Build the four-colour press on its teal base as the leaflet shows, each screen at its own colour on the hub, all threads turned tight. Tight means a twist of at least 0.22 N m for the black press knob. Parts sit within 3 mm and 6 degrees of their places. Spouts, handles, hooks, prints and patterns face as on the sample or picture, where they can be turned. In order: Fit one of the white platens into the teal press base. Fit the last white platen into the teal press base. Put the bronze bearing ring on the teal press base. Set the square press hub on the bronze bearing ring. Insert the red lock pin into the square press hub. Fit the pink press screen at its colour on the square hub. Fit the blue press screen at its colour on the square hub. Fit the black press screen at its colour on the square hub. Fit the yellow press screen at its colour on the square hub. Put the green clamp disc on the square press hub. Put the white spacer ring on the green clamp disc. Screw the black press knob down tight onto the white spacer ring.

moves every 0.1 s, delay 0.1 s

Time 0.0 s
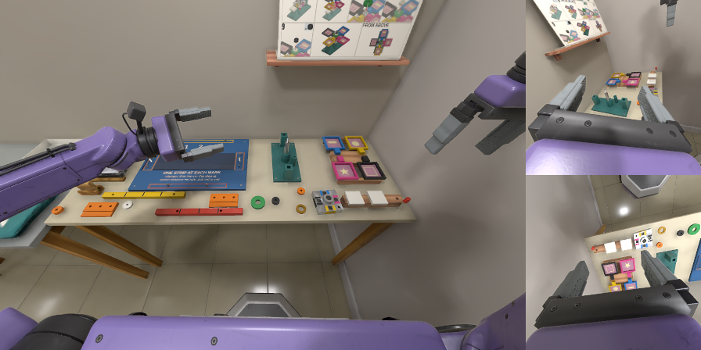C550 R598556318500600500400500501094e543501254 L471562344590507542536542417094e369555255 E501550

hold
R500498500 L500498500
R500493500e500492500 L500492500e500492500
R500484500e500484500 L500484500e500484500
R500476500e500476500 L500476500e500476500
R500470499e501474499 L500470499e500473500
R500469499e501474499 L500469499e500472499
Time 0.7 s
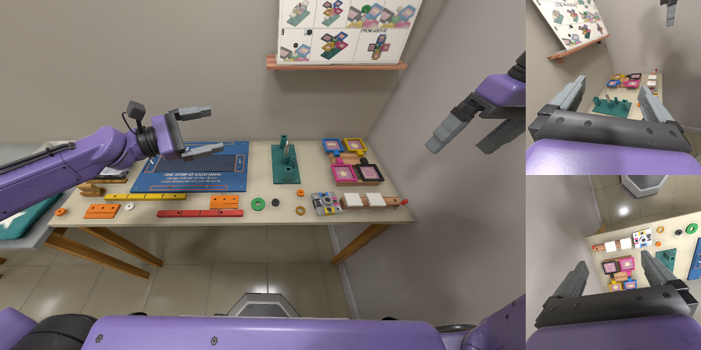C550 R598555318500600500400500501094e543501254 L471561344590507542536542417094e369555255 E501550

R500472500e501474499 L500472500e500474500
R500474500e501475500 L500474500e500474500
R500475501e500475500 L500475500e500475500
R500475500e500475500 L500476500e500475500
R500476500e500475501 L500476500e500476500
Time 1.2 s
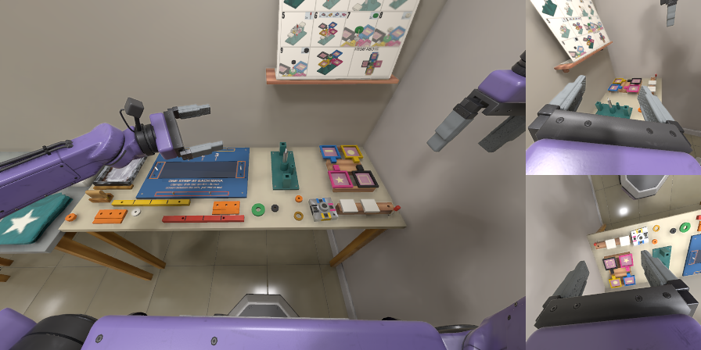C550 R598554318500600500400500501094e543501254 L471560344590507542536542417094e369554254 E501550

R500476499e500475500 L500475500e500476500
R500476500e500475500 L500475500e500475500
R500478500e499475501 L500478500e500476500
R500484500e498478502 L500484500e500480500
hold
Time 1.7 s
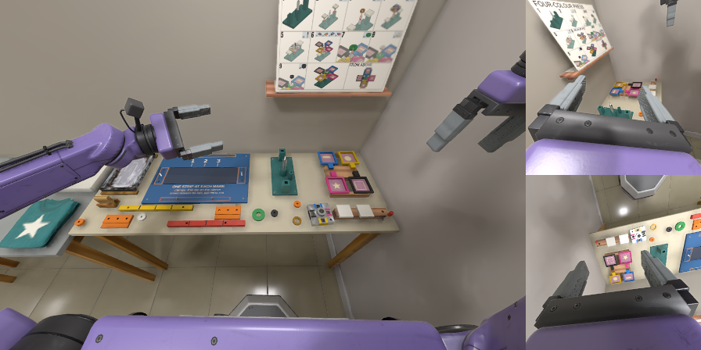C550 R598554318500600500400500501094e543501254 L471560344590507542536542417094e369555255 E501550

hold
hold
hold
hold
hold
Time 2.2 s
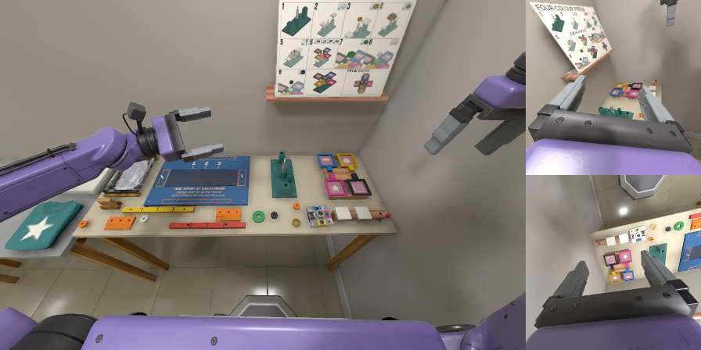C550 R598556318500600500400500501094e543501254 L471562344590507542536542417094e369555255 E501550

B500500505
B499500515
B499500531
R499499500 B498500546
R498499500 L497500499 B498500559
R497499501 L497500499 B497500568
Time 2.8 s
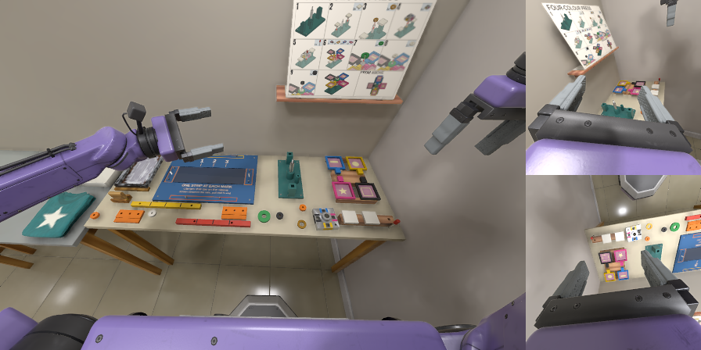C550 R598556318500600500400500501094e542501254 L471562344590507542536542417094e369555255 E501550

B497500575
B497500580
B497500581
B497500579
B497500574
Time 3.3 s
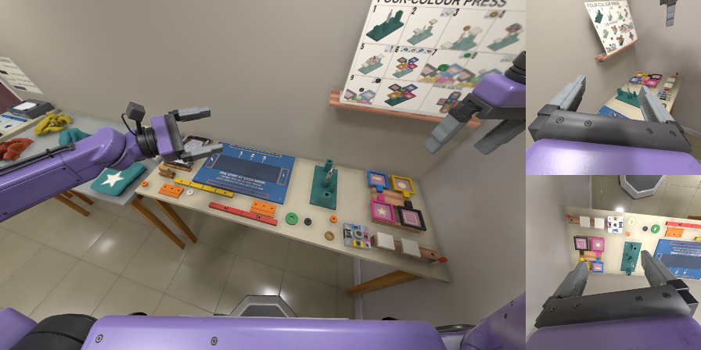C550 R597556318500600500400500501094e543502254 L470562344590507542536542417094e369556254 E501550

B497500566
B498500556
B498500543
R502500499 B499500528
L502500501 B500500513
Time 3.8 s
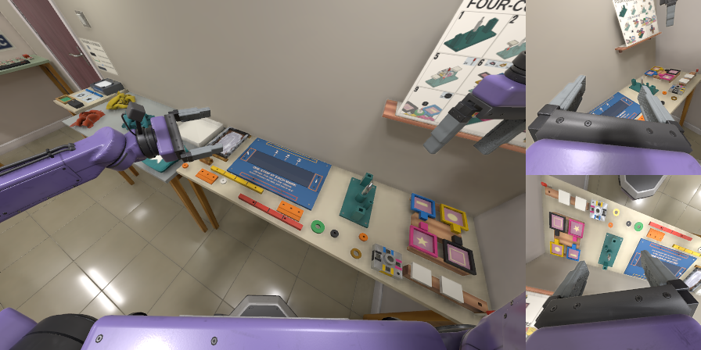C550 R598556318500600500400500501094e543502255 L470562344590507542536542417094e369556255 E501550

R503500499 L503500500 B508500502
L503500501 B521500498
B538500496
B551500496
B559500495
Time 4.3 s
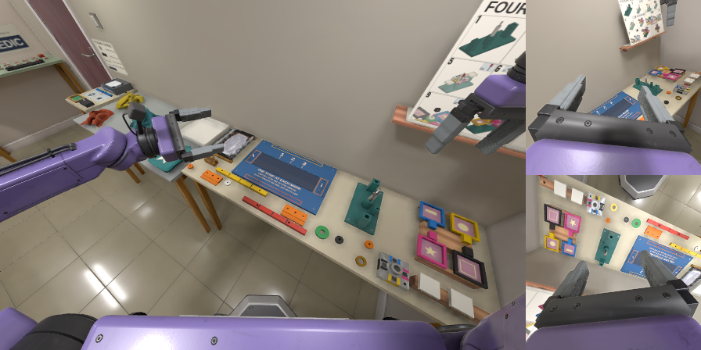C550 R598555318500600501400500501094e543502257 L471561344590507543536543417094e369555257 E501550

B560500496
B555500496
B545500497
B531500497
B514500498
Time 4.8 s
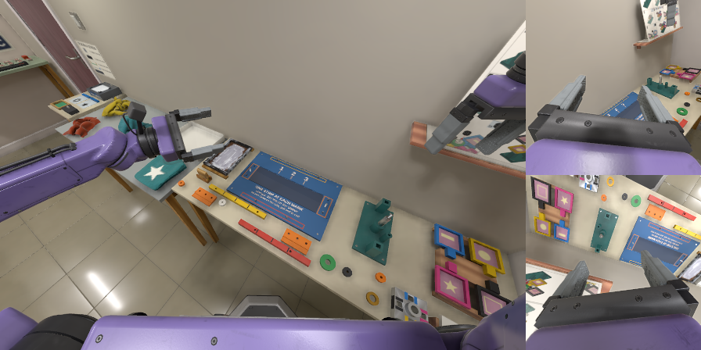C550 R598556318500600500400500501094e543501253 L471562344590507542536542416094e369555253 E501550

B503500492
B499500480
R501498494 B500500463
L502500501 B500500448
L503501504 B501500436
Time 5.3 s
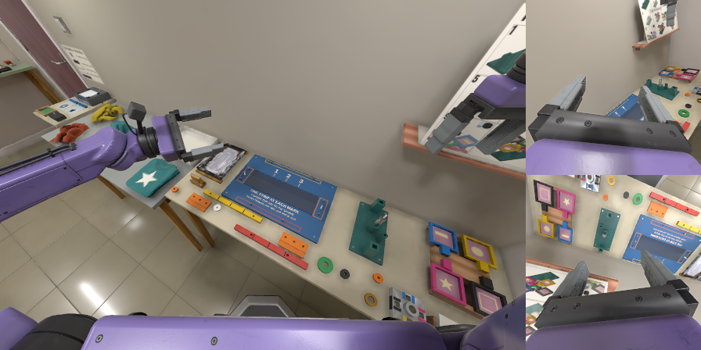C550 R598555318500600500400500501094e544502255 L471561344590506542536542417094e370555256 E501550

R502502502 L503501503 B501500427
B501500422
B500500421
R501499497 B501500424
B501500431
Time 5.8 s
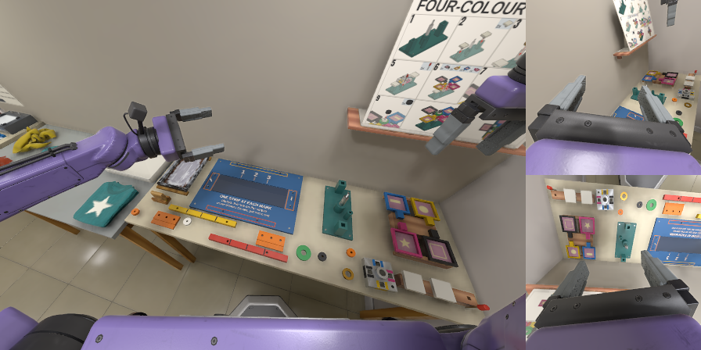C550 R598556317500600500400500501094e543501254 L471562344590507542536542417094e369555255 E501550

R500500501 B501500441
R499500502 B500500453
B500500468
R498499499 B500500484
R498499500 L498499498
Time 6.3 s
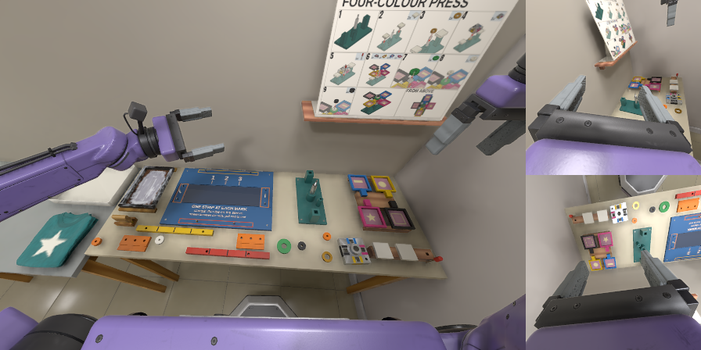C550 R598556317500600500400500501094e543501254 L471562344590507542536542417094e369555255 E501550

hold
hold
hold
hold
hold
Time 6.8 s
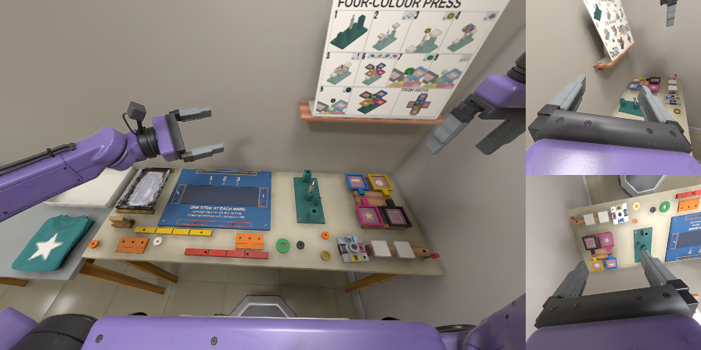C550 R598556318500600500400500501094e543501254 L471562344590507542536542417094e369555255 E501550

R500500499
L499500500
hold
hold
hold
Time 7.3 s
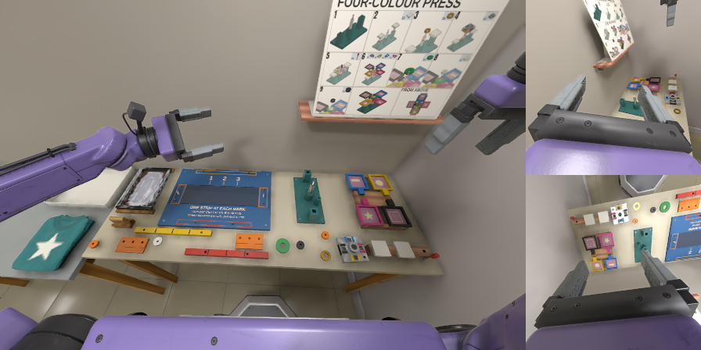C550 R598556318500600500400500501094e543501254 L471562344590507542536542417094e369555255 E501550

hold
E489499
E472496
E459495
E463495
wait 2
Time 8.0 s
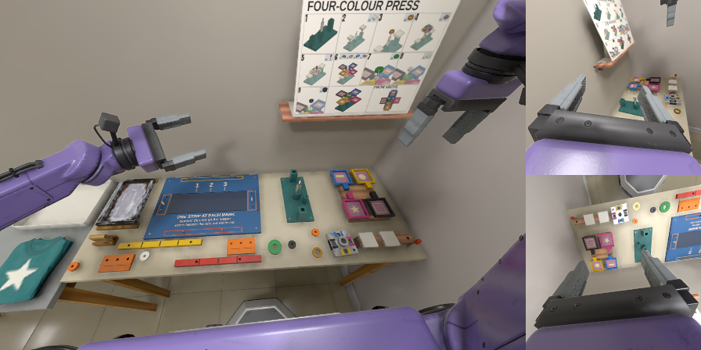C549 R587556329500600500401500489094e540502259 L457562339584507553546542422094e367555238 E494549

hold
hold
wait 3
R500501501
R499506504500500502500
R496515510501500505500
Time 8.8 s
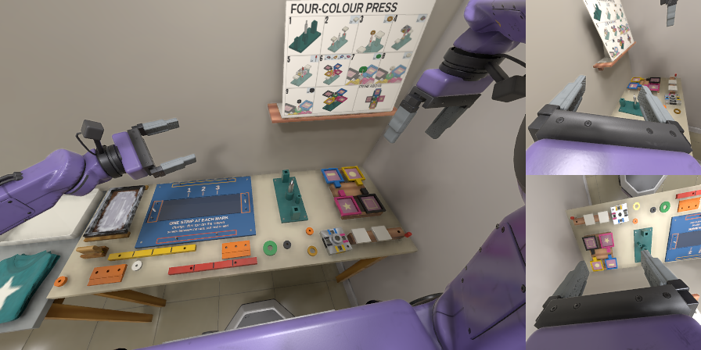C549 R583556332500600500401500485094e539502260 L453562337582507556549542423094e367556233 E492549

R493527517501501510500e520497511
R490537524502501513500e529497515
R486546528502502517500e538498519
R480553531503504520500e543501522
R473558533504506523500e549504525
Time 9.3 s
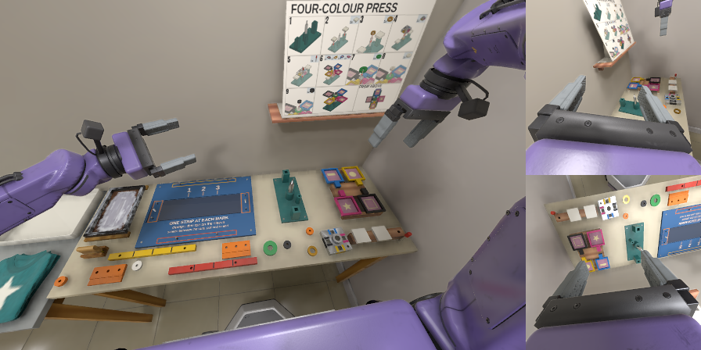C549 R579568340485599502402486486094e548501266 L453562337582507556549542423094e367556233 E492549

R467560533504509526500e555509526
R463559533504511527500e560515527
R460556531504514529500e563521526
R459550530503517529500e565527523
R461543528502521529500e565533520
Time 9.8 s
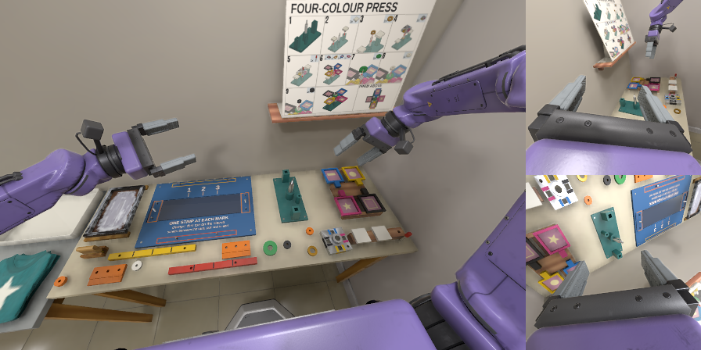C549 R565594354450586510413450497094e572506278 L453562337582507556549542423094e367556233 E492549

R465535527501523527500e564538515
R470528526500525526500e561542510
R477522525499525524500e556545505
R485517523497525522500e551546501
R493513521496524520500e545545497
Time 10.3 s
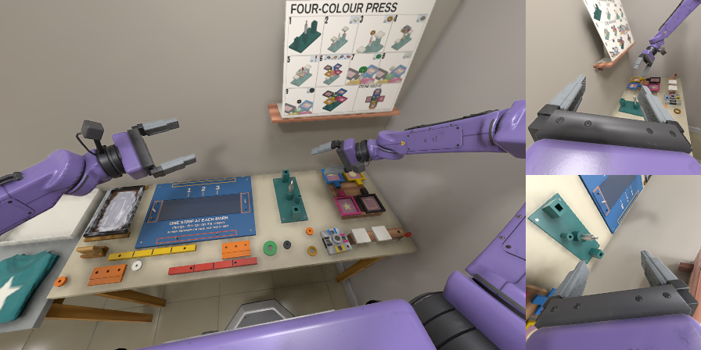C549 R550610366427560532444420522094e599522285 L453562337582507556549542423094e367556233 E492549

R499509518496523517500e539541493
R504507515496521515500e532537491
R506506512496517512500e526532491
R507505509496513509500e520527492
R506503506497510506500e514519493
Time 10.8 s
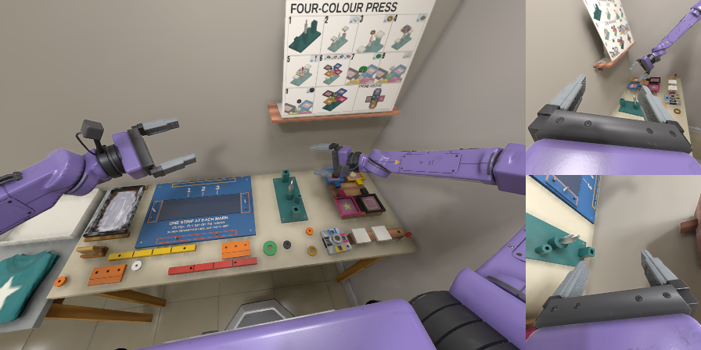C549 R549614374428544554477412541094e615540283 L453562337582507556549542423094e367556233 E492549

R504502504
R502500501500503502500
hold
hold
R500500500
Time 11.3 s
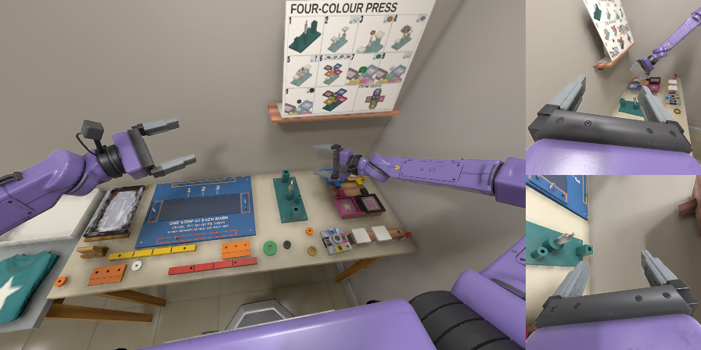C549 R551615376430541559486412545094e619545281 L453562337582507556549542423094e367556233 E492549

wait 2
R499501500498501501500
R497504501496505505500
R496507501492510510500
R498511501488516515500e515532492
R504513500483521519500e519540485
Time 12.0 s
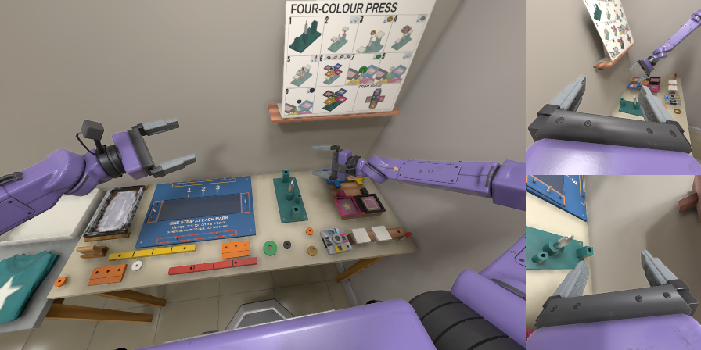C549 R550617376431540561493413549094e620548281 L453562337582507556549542423094e367556233 E492549

R513516498479525521500e522547476
R526518495475529523500e522548468
R540519489472532523500e520546458
R553520481470533522500e519543448
R563519472470533521500e514538440
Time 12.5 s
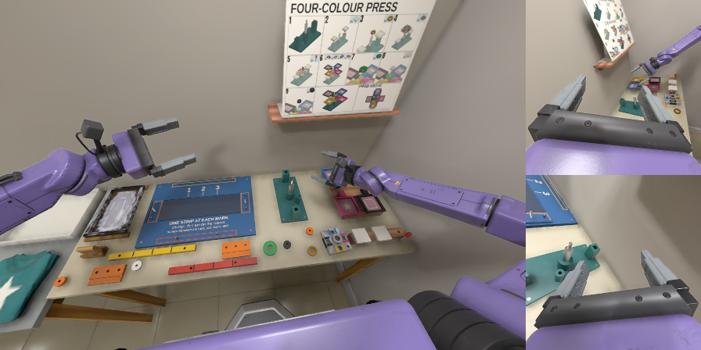C549 R557624375445542572541439567094e628567270 L453562337582507556549542423094e367556233 E492549

R570518463471532519500e509526437
R573515456472530516500e504514437
R569510453475526512500e500505441
R559504454478522510500e497499448
R548502458483518507500e495495458
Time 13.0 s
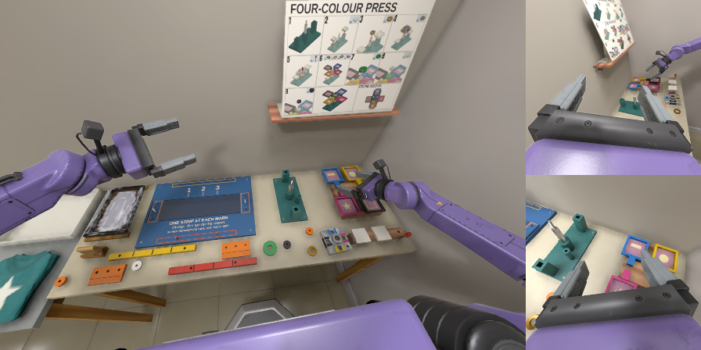C549 R587631359466562571583485554094e632578242 L453562337582507556549542423094e367556233 E492549

R535500466487513505500e495494468
R522499478492508502500e497493479
R510499490496504501500e498497492
Re500497498
hold
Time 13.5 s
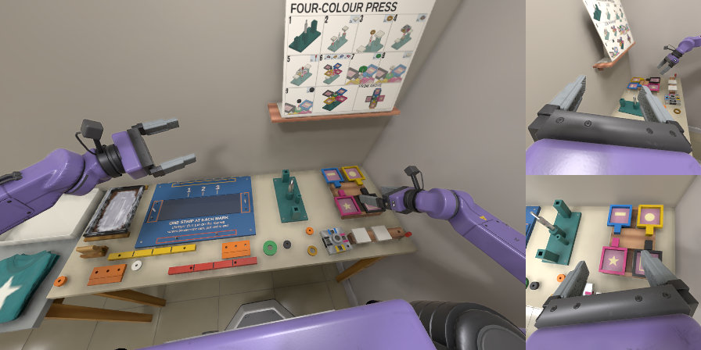C549 R602631345474572564593500538094e631575228 L453562337582507556549542423094e367556233 E492549

hold
hold
R503503496498501499488
R507509490496504498500
R515518480493507497500
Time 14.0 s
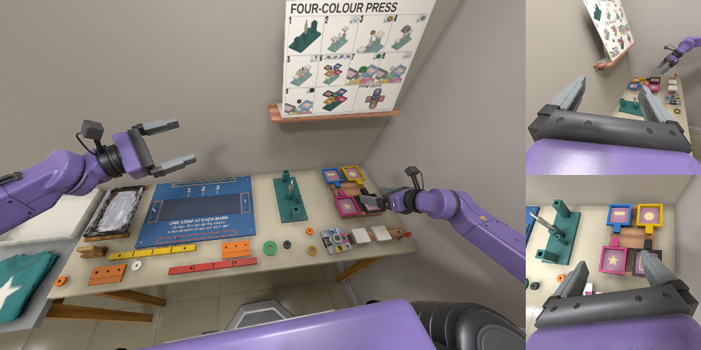C549 R602631345474572564593500537089e631575228 L453562337582507556549542423094e367556233 E492549

R521526472490510497500
R526534465488512496500
R526538463487513496500
R524537466488512497500
R520533472489510498500
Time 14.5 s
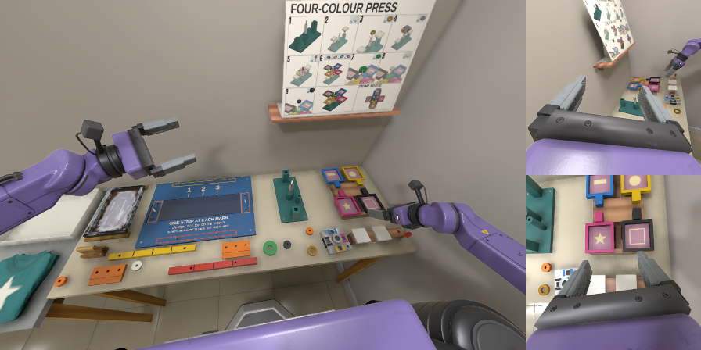C549 R611643333487582556597500523082e629574222 L453562337582507556549542423094e367556233 E492549

R515524480492508498500
R509517487494505499500
R504508494
hold
hold
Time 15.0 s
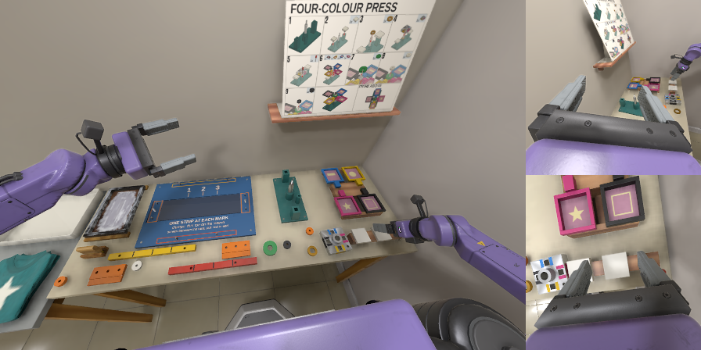C549 R617653324494588546599500512082e629573221 L453562337582507556549542423094e367556233 E492549

hold
R500504500500500500487
R500509499
R500517499
R500521499
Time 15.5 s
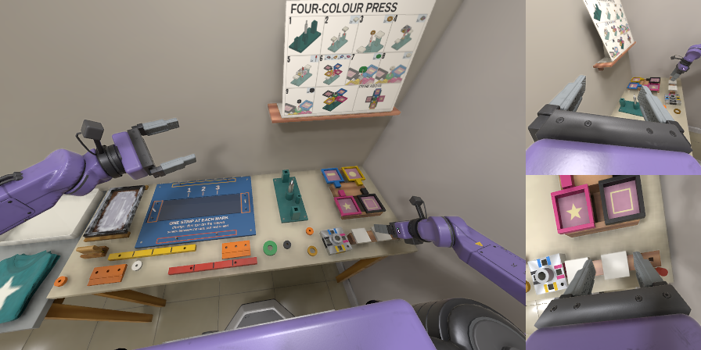C549 R617655324494589546599500512069e629573222 L453562337582507556549542423094e367556233 E492549

R500523500
R500521499500501500500
R499515500
R500509500
hold
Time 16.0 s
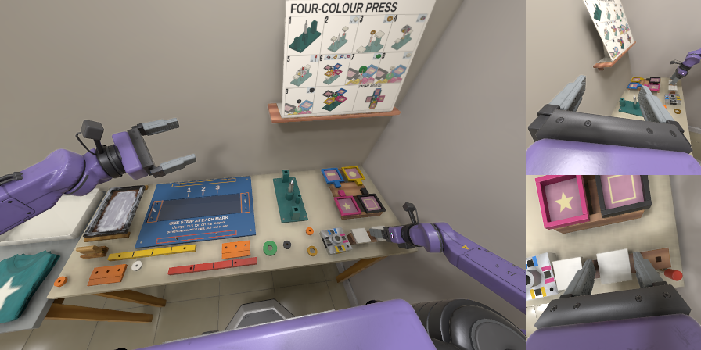C549 R617664323495588546599500511069e630575225 L453562337582507556549542423094e367556233 E492549

hold
hold
R500500500500500500460
R500500500500500500460
R500500500500500500460
R500500499500500500490
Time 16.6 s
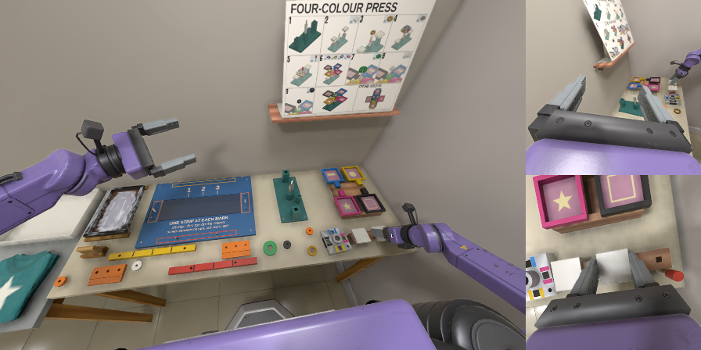C549 R617665324495588546599500511055e630575226 L453562337582507556549542423094e367556233 E492549

R500497499500500500490
R499493500500500500490
R499484500
R500474500
R497468501
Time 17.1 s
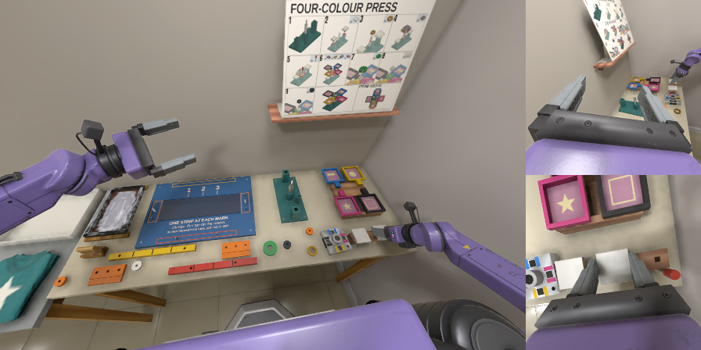C549 R617662323495588546599500511055e630574224 L453562337582507556549542423094e367556233 E492549

R489467503
R476473506
R461480511
R448488514
R439492517
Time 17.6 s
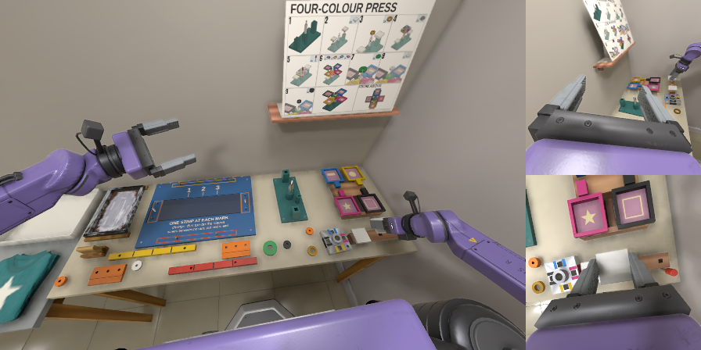C549 R608649326495588546599500511055e629573222 L453562337582507556549542424094e367556233 E492549

R436495517
R435495517
R435495517
R435495517500499500500
R435495517
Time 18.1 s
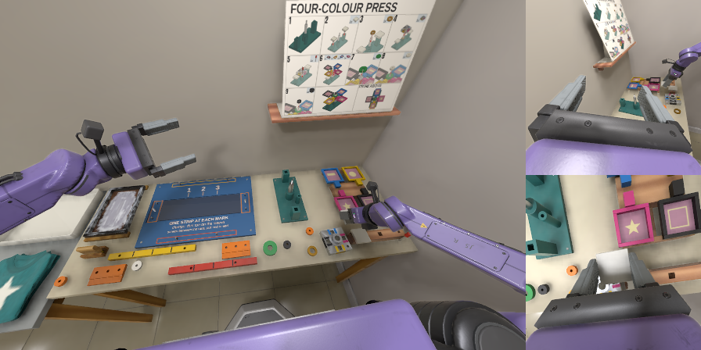C549 R580647333495588546599500511055e633574242 L453562337582507556549542424094e367556233 E492549

R435495516
R435495517
R435495517e472493575 Le500500500
R439497516
R446498513
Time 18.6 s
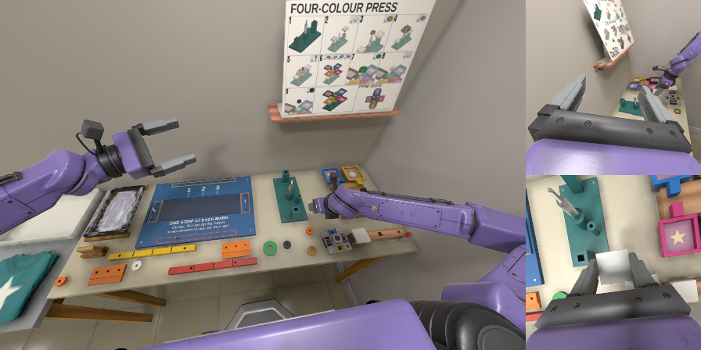C549 R554645340495589546599499512055e626571276 L453562337582507556549542424094e367556233 E492549

R458500510
R469500507
R480501504
R489500502
R495501501
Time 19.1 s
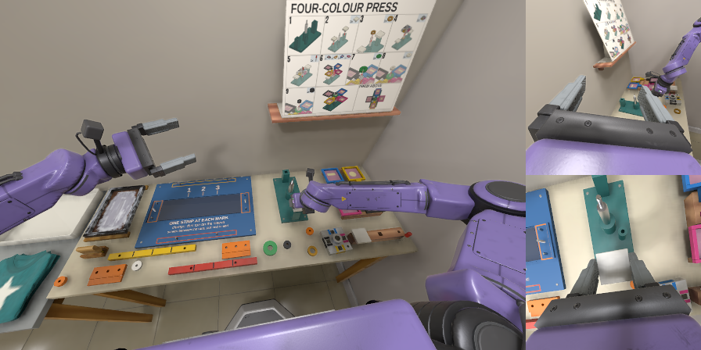C549 R535645345495589546599500512055e614570294 L453562337582507556549542423094e367555233 E492549

hold
R500500500
hold
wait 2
R500501500
R500503501
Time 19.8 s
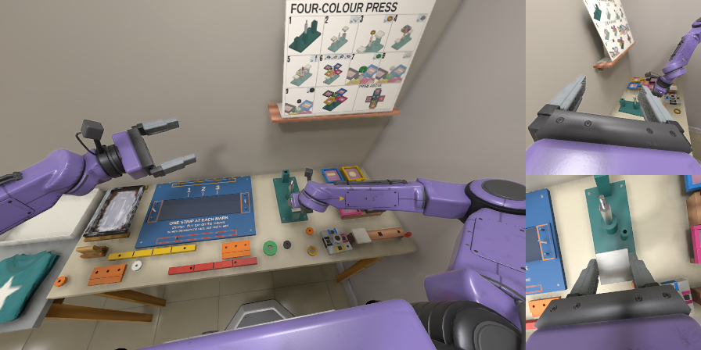C549 R534645345495589546599500512055e613570295 L453562337582507556549542423094e367556233 E492549

R500506501
R500509500
R500512500
R500515500
R500516500
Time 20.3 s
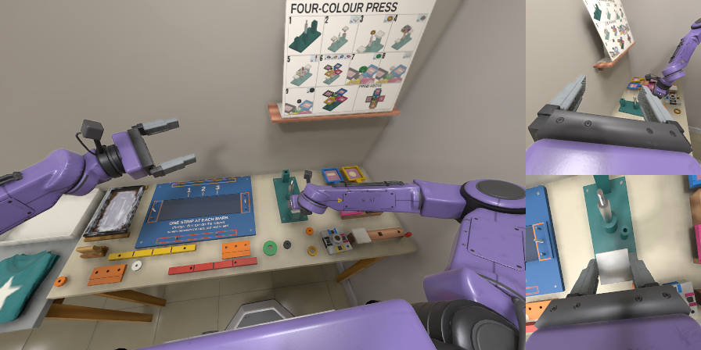C549 R534649345495589546599500512055e612571296 L453562337582507556549542423094e367556233 E492549

R500516500
R500512500
R500508500
hold
hold
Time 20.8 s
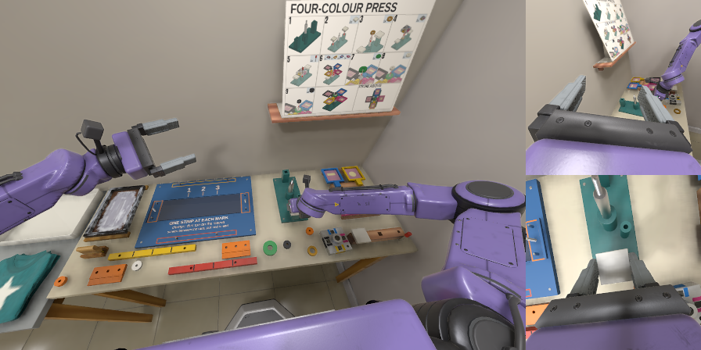C549 R534654346495588546599500512055e611573297 L453562337582507556549542424094e367556233 E492549

hold
R501502500500500500511
hold
hold
R500500500
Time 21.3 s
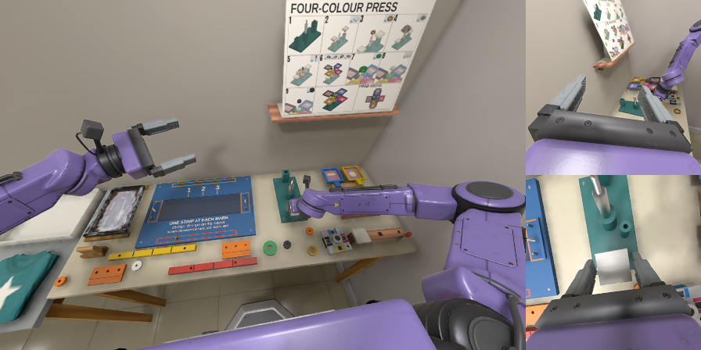C549 R534655345494588546599500512066e611573297 L453562337582507556549542423094e367556233 E492549

hold
R500498500
R500496500
R500491500
R500489499
R504487498
R511488495500500500516
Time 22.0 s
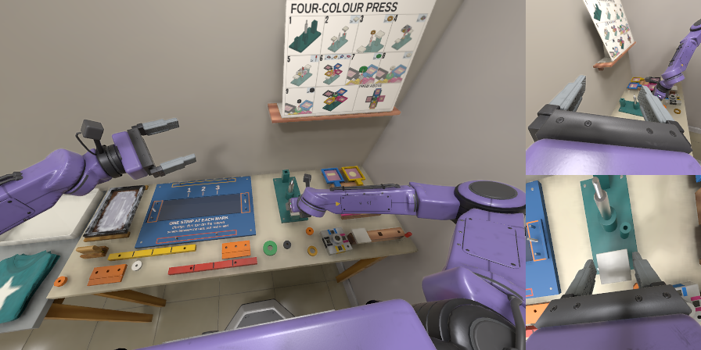C549 R534652345494588546599500512066e612572296 L453562337582507556549542423094e367555233 E492549

R524490491
R537494485501500500500
R548497481
R555500478502500500500
R558501477
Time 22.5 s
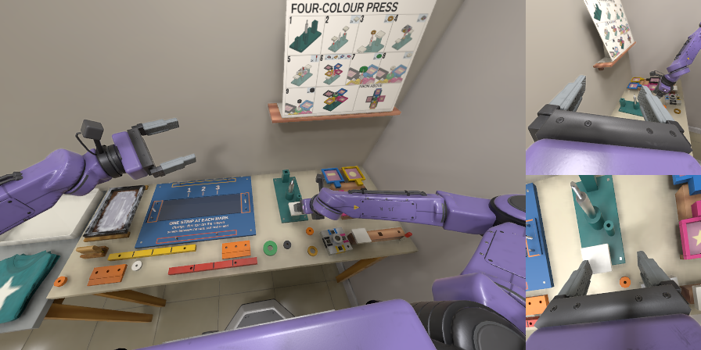C549 R546648341494588547599500512082e622571284 L453562337582507556549542423094e367556233 E492549

R559503476
R558503477501500500500
R559504477e510503419
R558506476502500500500e502498422
R558507477
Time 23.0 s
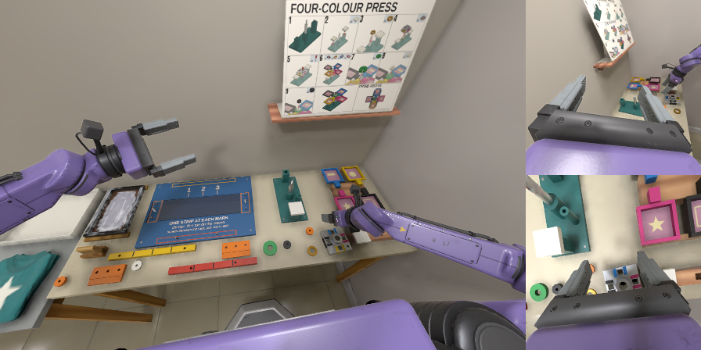C549 R571649331494587549599500512082e633574249 L453562337582507556549542423094e367556233 E492549

R552508479
R546508483501501500500
R533507487
R522505492
hold
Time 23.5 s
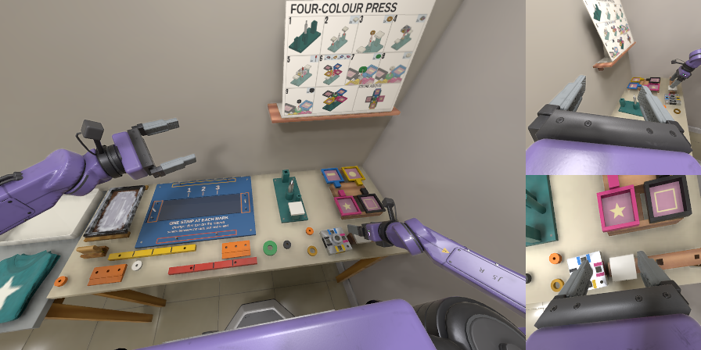C549 R593653322494586551599500512082e630572225 L453562337582507556549542423094e367556233 E492549

R504501499
hold
hold
R500504500500500500487
R500509500
R500517500
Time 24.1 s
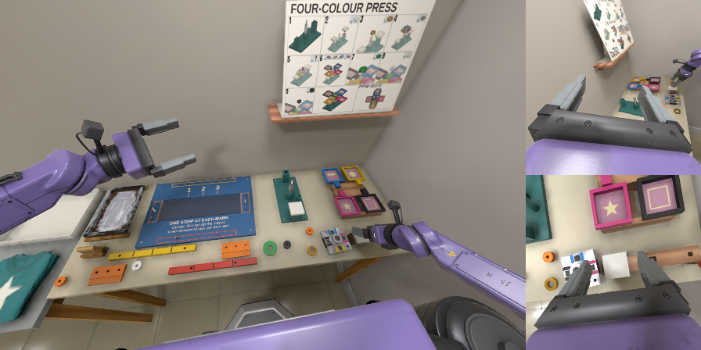C549 R596653321494586551599500512080e629571223 L453562337582507556549542423094e367556233 E492549

R500522501
R500524501
R500521501
R500515500
R501509499
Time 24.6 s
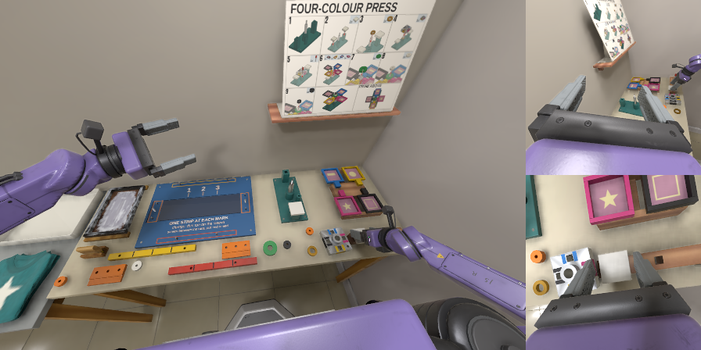C549 R596662321494586551599500512069e630574227 L453562337582507556549542423094e367556233 E492549

hold
hold
hold
R500500500500500500460
R499500500500500500460
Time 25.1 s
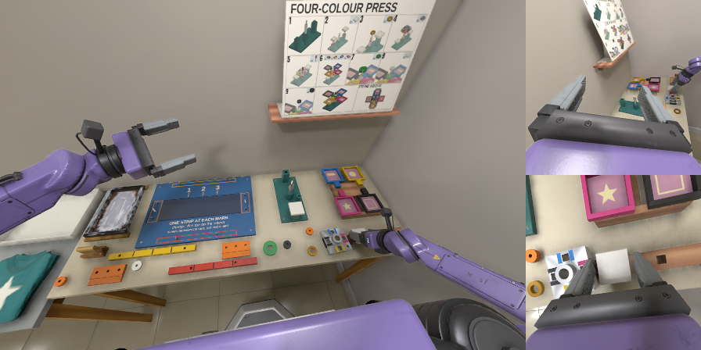C549 R596665321494586551599500512069e631574228 L453562337582507556549542423094e367556233 E492549

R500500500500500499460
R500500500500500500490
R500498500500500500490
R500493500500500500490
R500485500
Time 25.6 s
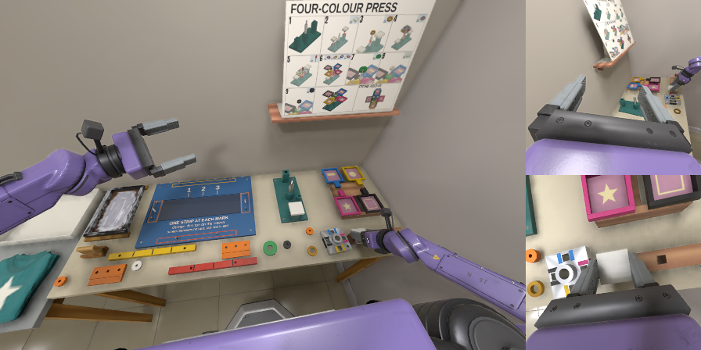C549 R596665321494586551599500512055e631574228 L453562337582507556549542423094e367556233 E492549

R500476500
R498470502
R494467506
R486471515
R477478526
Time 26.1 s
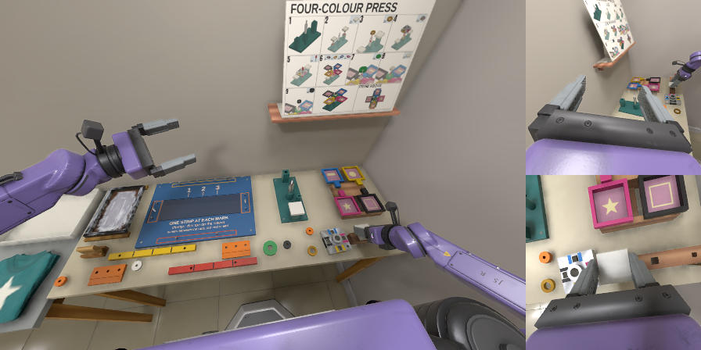C549 R596654322494586551599499512056e630572224 L453562337582507556549542423094e367556233 E492549

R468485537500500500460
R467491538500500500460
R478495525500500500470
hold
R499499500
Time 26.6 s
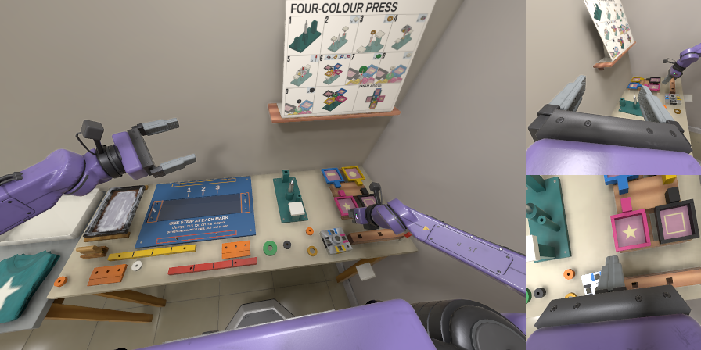C549 R584648335494586551599499512000e633574241 L453562337582507556549542423094e367556233 E492549

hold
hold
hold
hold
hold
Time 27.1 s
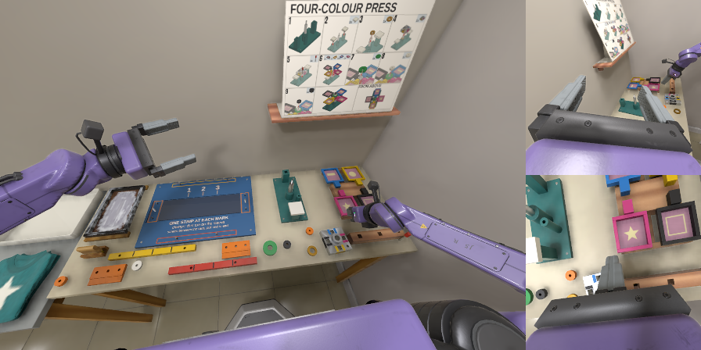C549 R584647335494586551599500512000e633574242 L453562337582507556549542423094e367556233 E492549

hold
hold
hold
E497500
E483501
